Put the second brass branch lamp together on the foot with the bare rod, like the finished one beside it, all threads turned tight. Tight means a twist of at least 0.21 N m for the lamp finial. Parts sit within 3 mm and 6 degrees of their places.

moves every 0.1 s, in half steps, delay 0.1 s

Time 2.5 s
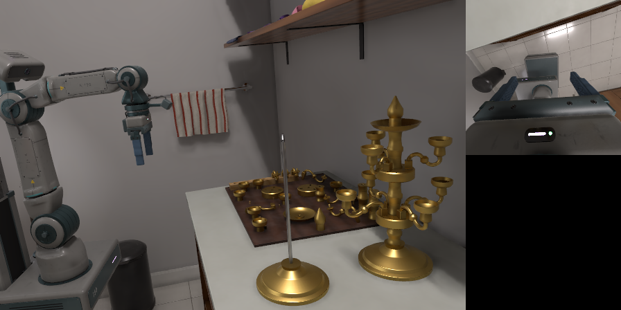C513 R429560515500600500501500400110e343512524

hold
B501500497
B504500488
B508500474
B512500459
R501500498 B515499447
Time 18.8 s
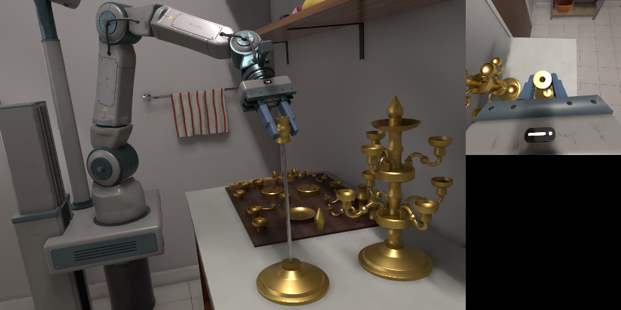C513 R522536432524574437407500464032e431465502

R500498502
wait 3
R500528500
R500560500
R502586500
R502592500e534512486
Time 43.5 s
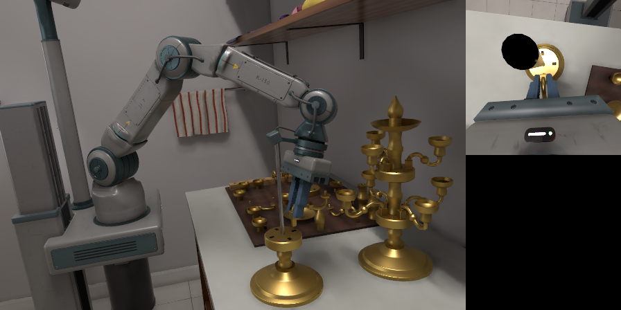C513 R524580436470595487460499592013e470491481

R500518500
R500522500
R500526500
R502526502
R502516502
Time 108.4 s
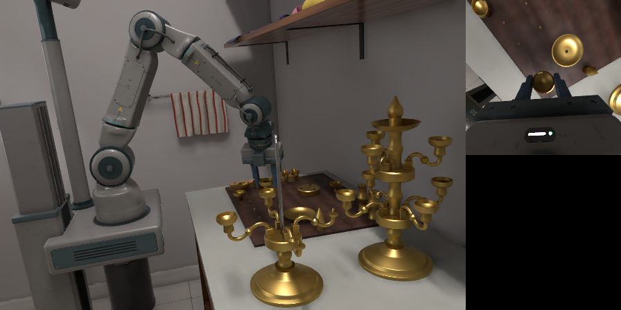C513 R515586507507598520594500467042e446470512

R453468396
R453468398
R453468398
R453468398498502500500
R453468396
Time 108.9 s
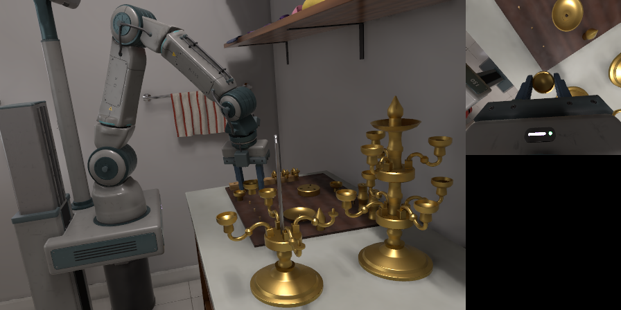C513 R502577478507598520594500467042e437467503

R457468396
R463470394
R473472392e524510474
R485474390500502500500
R503478388
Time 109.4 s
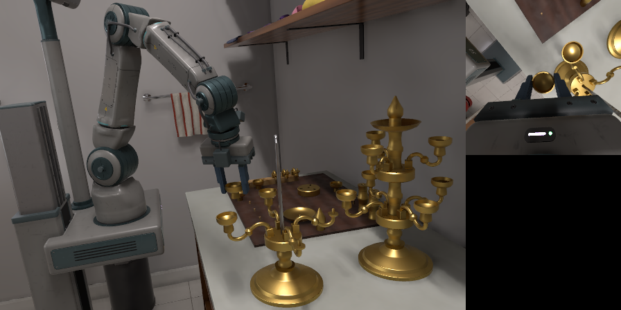C513 R493569451507598520594500466042e439468496

R519482388
R537486394
R552490400
R564494406
R574498412
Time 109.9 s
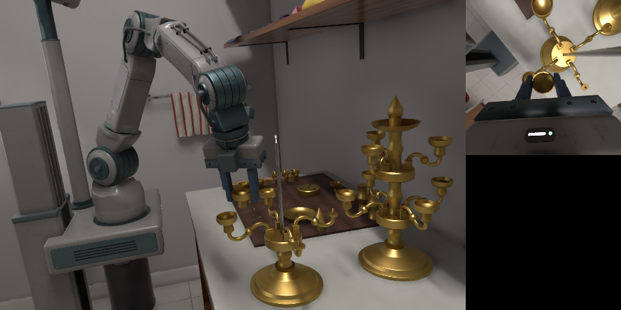C513 R500565426507598520594500465042e452476485

R582504420
R584510430
R572520466e548564462
R554526502500502498500e534536492
R530518516
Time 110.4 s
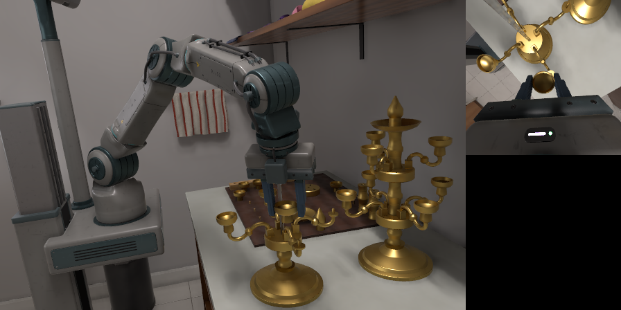C513 R520568408507598520594500465042e468496469

hold
hold
hold
hold
hold
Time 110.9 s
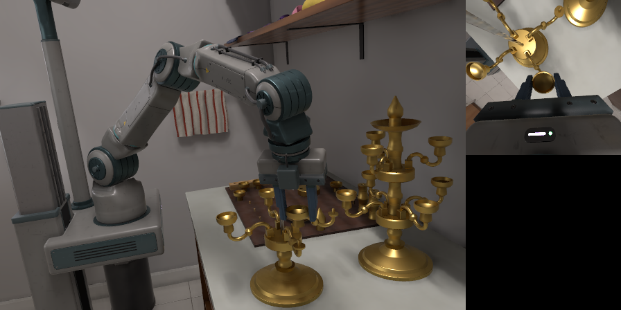C513 R523570410508598520593499464042e469496469

R496512484504500502500
R494524472510500504500
R494528474
R498522490504500502500
R500514504
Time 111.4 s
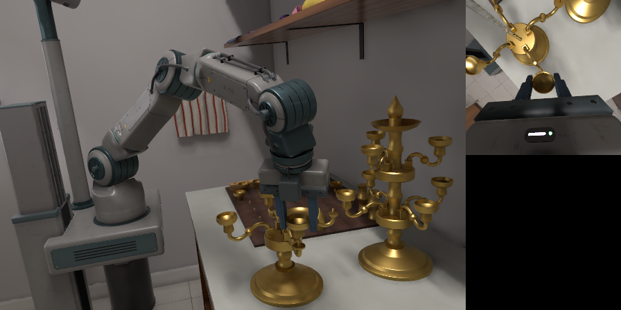C513 R522574406506597524593503464042e470501464

R500514502
R500518500
R498518502
R500512502
hold
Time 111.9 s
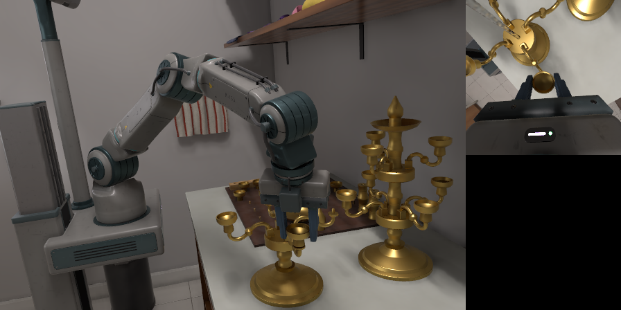C513 R522578406506597524593503465042e471502464

hold
hold
R500500500500500500519
hold
hold
hold
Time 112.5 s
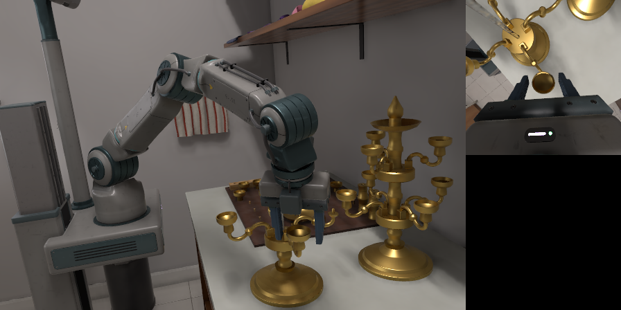C513 R522578406506597524593503465061e471503463

R498482500
R496452496
R486426508
R468418534502500498500
R450428564
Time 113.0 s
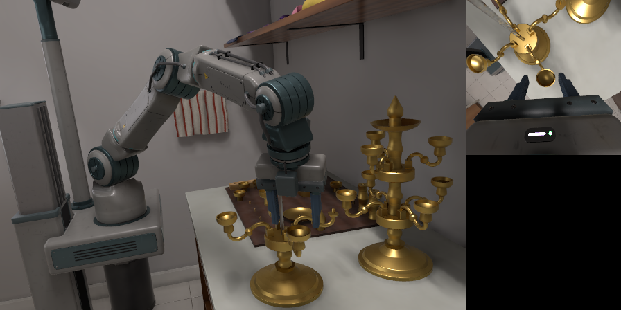C513 R520568407506597524593503464061e469500464

R438446582504500498500e450416574
R434464590506498498500
R434474594506498498500
R432478596506500498500
R432480600508500498500
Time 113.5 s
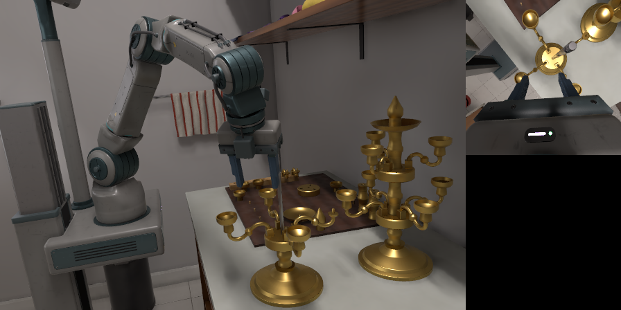C513 R504557428509596528594502465061e455479481

R436484600508500498500
R443486604510498498500
R457488610510498498500
R477492616510500496500
R503500618510500496500
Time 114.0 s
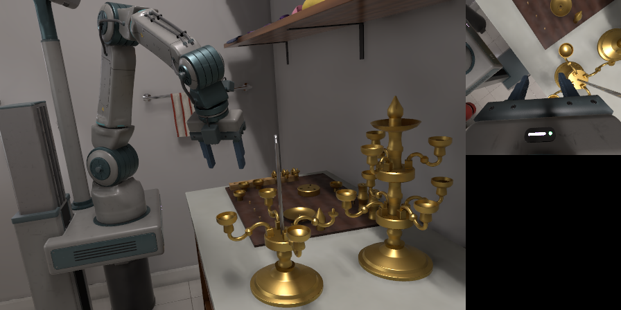C513 R490553455511593535594502466061e433467496

R525508616512498496500
R549514608512498496500
R566518598510500496500
R578522590510500496500
R584524584510500496500
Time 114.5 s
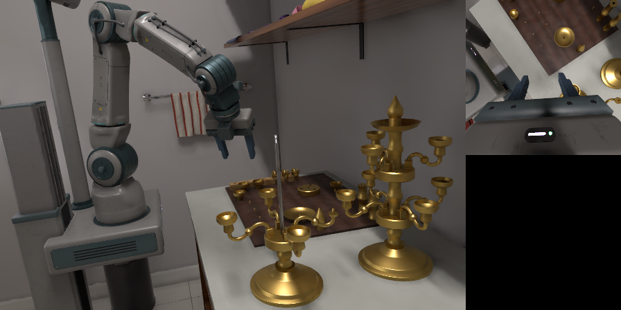C513 R502557485515589544594501466061e428465502

R586524582508500496500
R586524580506500496500
R586524580506500496500
R588524580
R588524580504500496500e564526522
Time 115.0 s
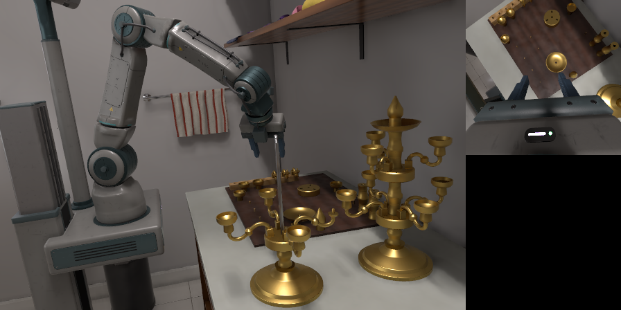C513 R521562503516586548594501467061e440468504

R588524580
R586526580502500498500
R586524580
R586524578
R586524580
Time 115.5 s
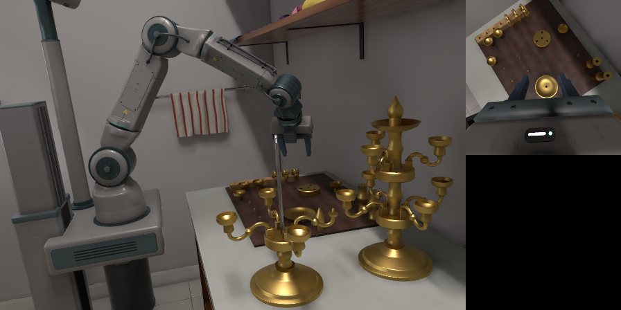C513 R543569524517585550594501467061e456475510

R586526580
R584528578
R582532578
R580538578e564566540
R576548576e564574540
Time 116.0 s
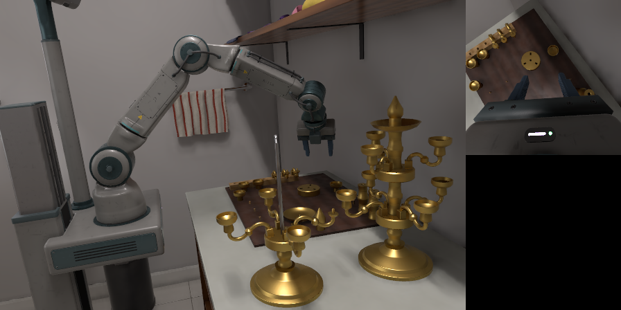C513 R567577546517585550594501467061e476492520

R570558574e560578538
R560572566e556582532
R548586558e550580528
R532592548e540572522
R520584536502500498500e530560516
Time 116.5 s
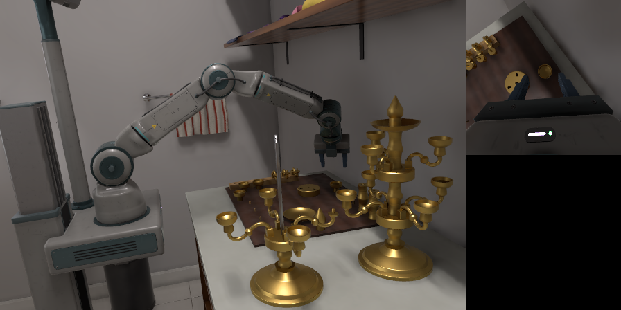C513 R580594562517585549594501467061e488508527

R510560520
R504530508
hold
hold
hold
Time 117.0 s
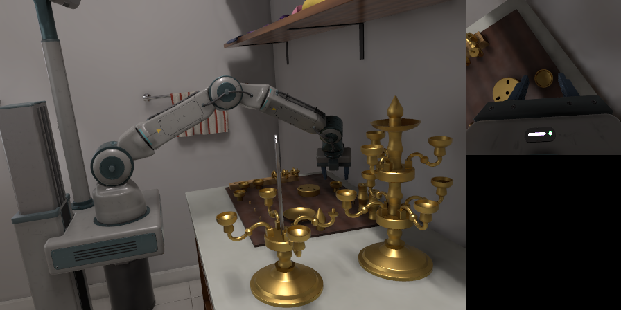C513 R582604566517585550594500467061e492518529

hold
R502520504
R504542510
R504550512
R504538510
R502520506
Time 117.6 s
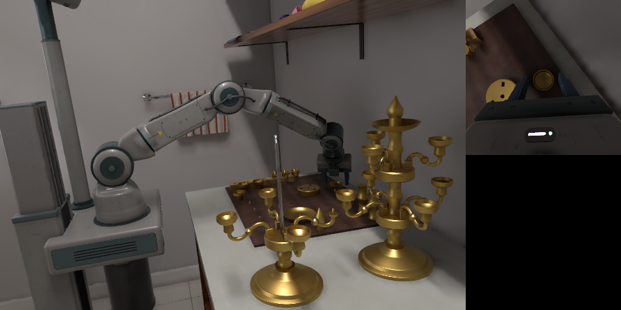C513 R582611567517585550594500467061e494522530

hold
hold
hold
R500500500500500500460
R500500500500500500460
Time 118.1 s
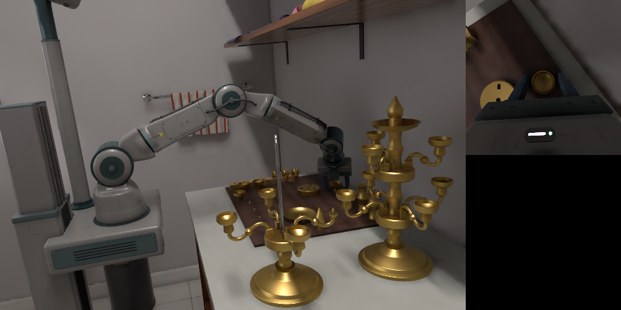C513 R583613568518585550594500467059e494524530

R500500500500500500460
R500500498500500500490
R500484498500500500490
R500456498500500500490
R496428484500502500500
R488414460
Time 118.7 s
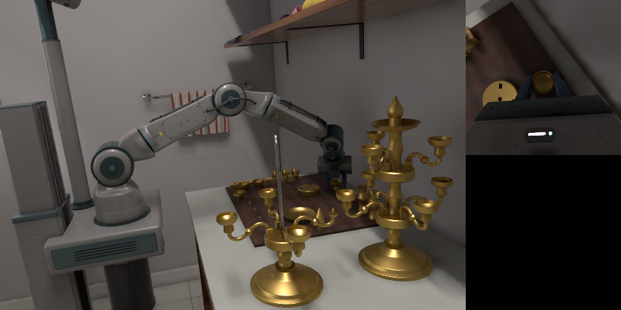C513 R583608568518585550594500467042e493519529

R482416434498504500500
R478424418500506500500e468432470
R476436412500508500500
R476442406500508500500
R474446404500510500500
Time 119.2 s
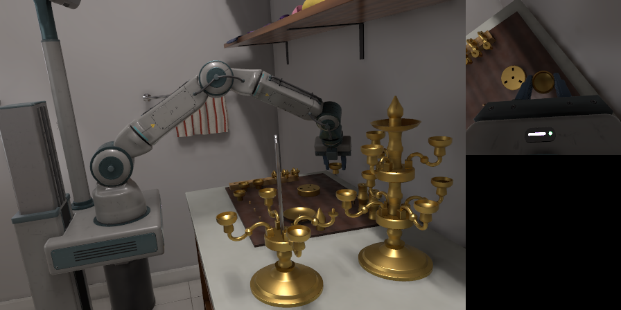C513 R578590552520585549593500462042e486505523

R474448402500512500500
R474448404500514500500
R474448402500514502500
R474448402500514502500
R473450400500512500500
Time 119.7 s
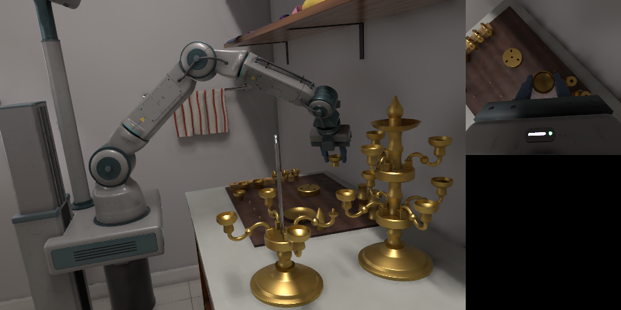C513 R571576525526585547587500451042e475490511

R474450402500510500500e470470472
R474450402500510500500e474476472
R474452402500508500500e476480470
R471456400500506500500
R472460398500506500500
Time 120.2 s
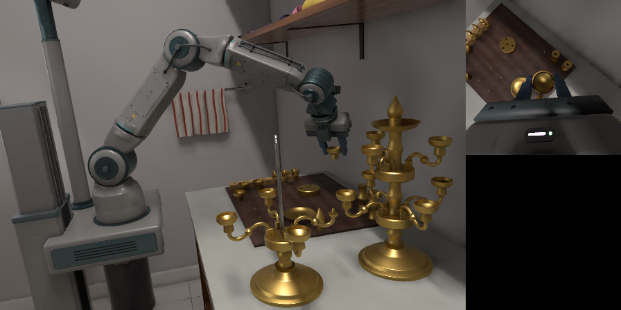C513 R565563500530584544583500444042e469484502

R470466398
R469470396
R469476394
R469484392
R469490392
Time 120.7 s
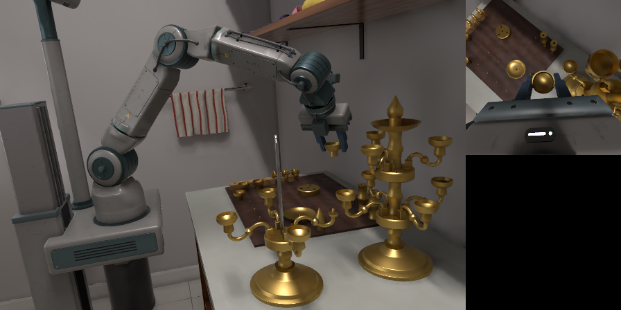C513 R557555473531584544582500442042e466484491

R469498392
R469506392e508524450
R469522398e512530450
R472542406
R480560430
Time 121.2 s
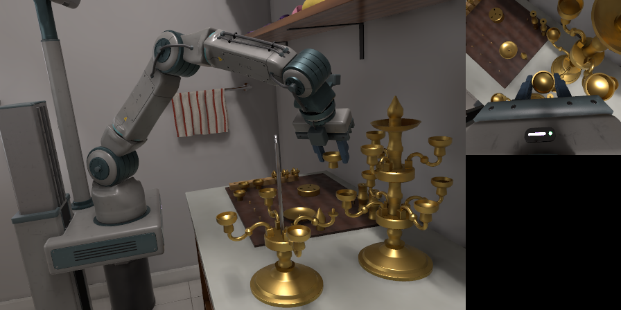C513 R550556449531584544582500442042e468489481

R490568462
R498556490
hold
R500506500
hold
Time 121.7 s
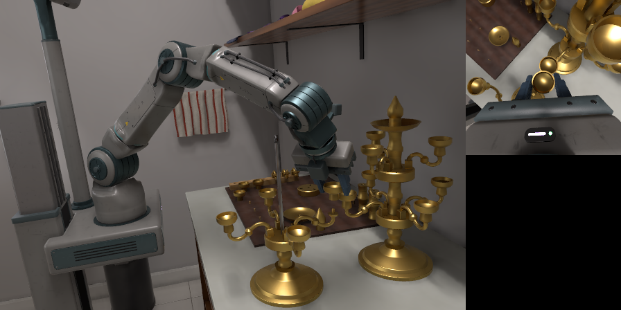C513 R548569439531584544582500442042e470495474

hold
R498512502500502504500
R498522502500502510500
R498526502
R500520500
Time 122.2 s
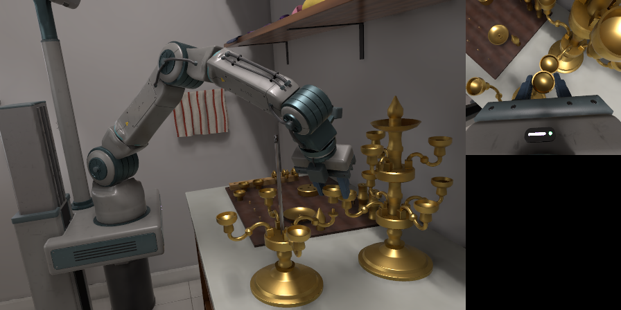C513 R547572439528586543581503441042e472497474

R498514500
R500516500
R502520502
R500522502
R500514502
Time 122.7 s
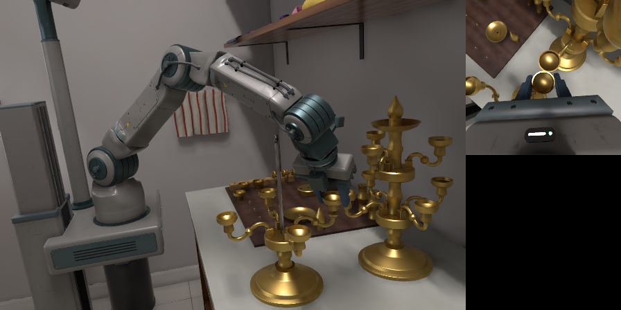C513 R547577439528586543581504441042e473498473

R502506502
hold
hold
R502504502500500500519
hold
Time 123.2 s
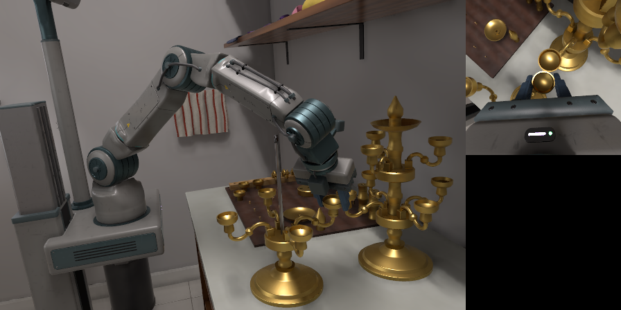C513 R547578439528586543581503441049e473498473

hold
hold
R498494498
R492472490
R488448486498502500500
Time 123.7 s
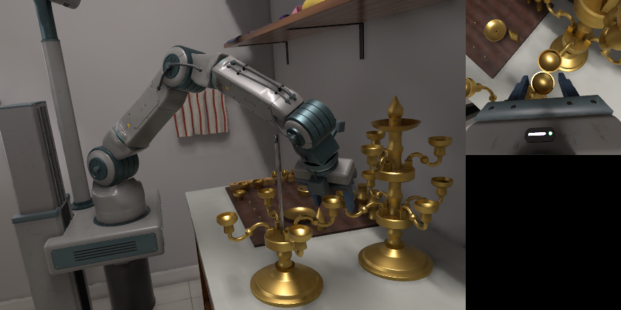C513 R547577439528586543581504442061e473498473

R500428508498506500500
R520424544498510500500e488464544
R538432574500514500500
R544446586498518498500
R546456590498522498500
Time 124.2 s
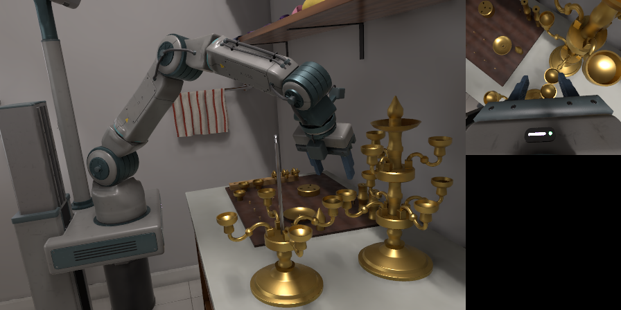C513 R551561448531586540576503435061e469491480

R548464592498528498500
R550478594500532496500
R552490592500536494500
R550502590500536494500
R550510590500536494500
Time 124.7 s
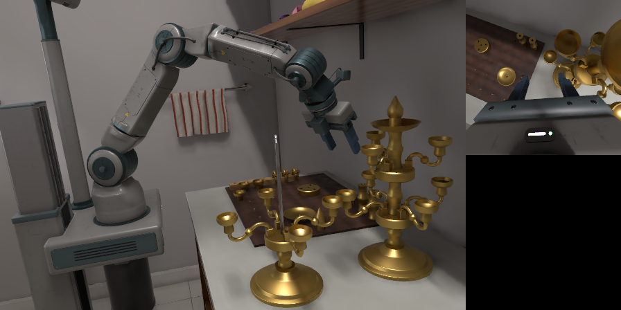C513 R563554471543585529556500417061e465483497

R550524588502538492500
R548534584504538492500e506504564
R548546580504534492500
R552556576502530492500
R554568566502528492500
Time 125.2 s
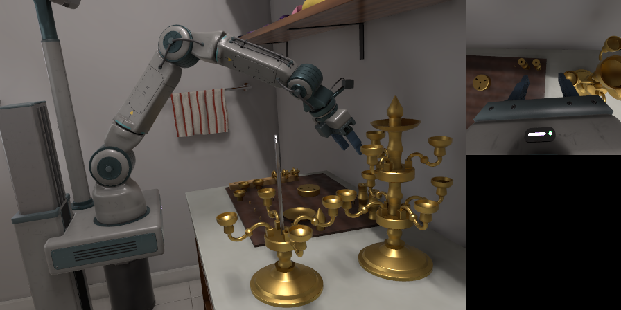C513 R576563492555582515527499404061e466482512

R554576556504524492500
R552586540504518492500
R550590522502514494500
R542582510500510496500
R532566504500506498500
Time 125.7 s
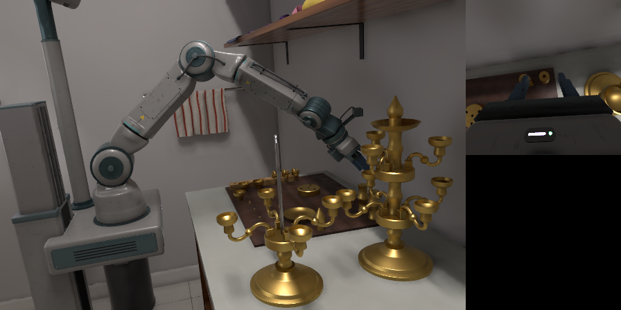C513 R590585503562578505509500400061e479496520

R518536500
R506514500
R500500500
hold
hold
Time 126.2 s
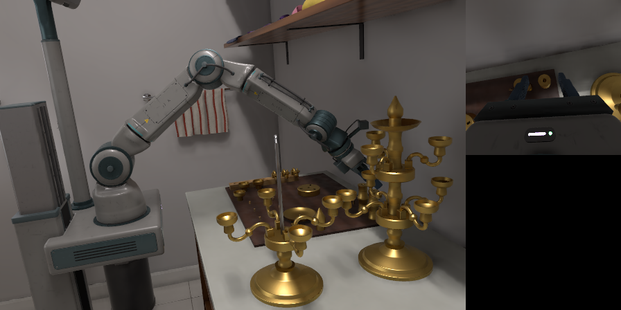C513 R592590503562578505508500400061e482499520

hold
R500520498502500498483
R504544498
R506560496e524528486
R510560500e524532490
R508552502e522530488
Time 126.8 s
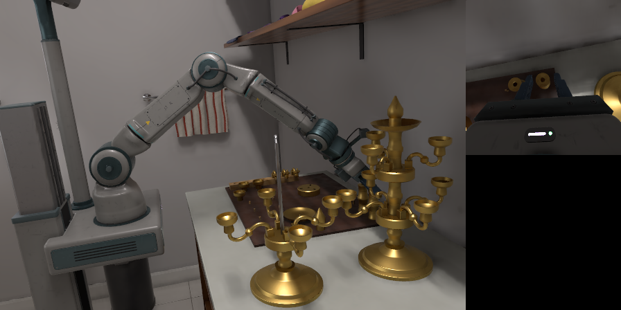C513 R593599503563578505508500400044e486504516

R508546500e518526484
R506534498e514522486
R504528502e510516490
R502516500e506510494
Re502504496
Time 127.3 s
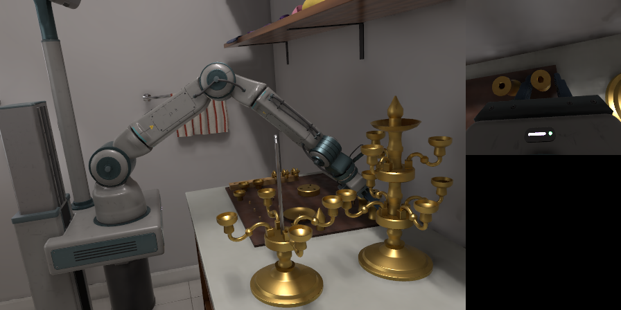C513 R594609503563578505508500400044e490509514

hold
hold
hold
hold
R500500500500500500460
R500500500500500500460
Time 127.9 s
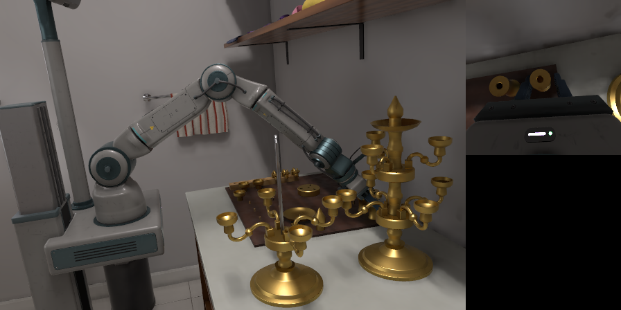C513 R594609503563578505508500400044e490509513

R500500500500500500464
hold
R500484500
R498454500
R484422504
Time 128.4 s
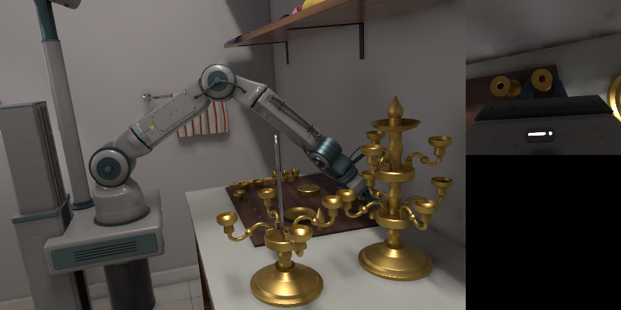C513 R595608503563578505508500400032e489509514

R458404512
R436406518
R420416522
R412426524
R408432526
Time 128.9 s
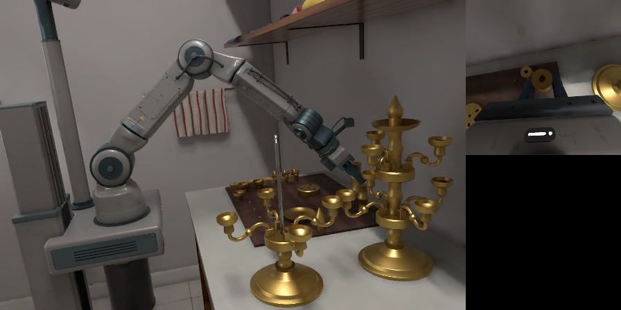C513 R581586507563577505508500400032e476492518

R406432518
R404432506
R408428488500502502500
R416426470500504502500
R426424450500506502500
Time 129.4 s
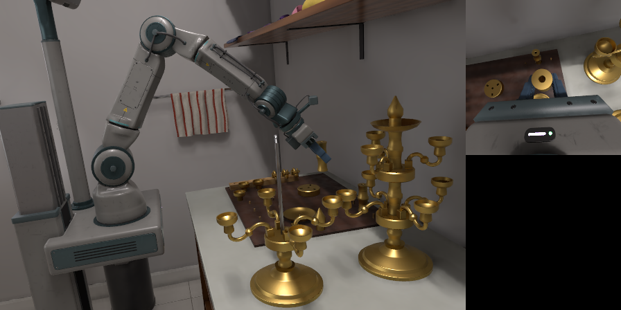C513 R558569508563578505507500400032e452474519

R436426434500510500500e422466490
R446428420500514500500
R456432412498518502500
R462434404498522502500
R466436400498524500500
